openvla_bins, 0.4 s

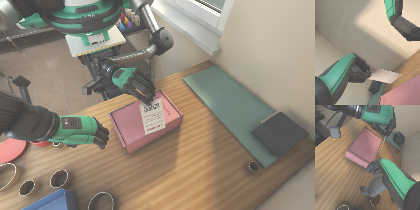R -207 104 413, -20 64 74, 87 -22 43, 50, tips 15 14 124, 21 79 125, 4 79 125, -12 80 122, -27 82 109. L -32 -13 444, 76 61 23, -31 2 95, 0, tips 15 -44 124, 21 -54 125, 4 -53 125, -13 -48 121, -28 -51 110. Base. Camera 1397, 0 -59 -81

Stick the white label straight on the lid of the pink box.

157 120 141 126 129 128 133 128 128 128 128 128 128 128 128 128 128 128 128 128 128 128 110 124 157 133 130 117 0 128 128 128 128 128 128 128 128 128 128 128 128 128 128 128 128 128 128
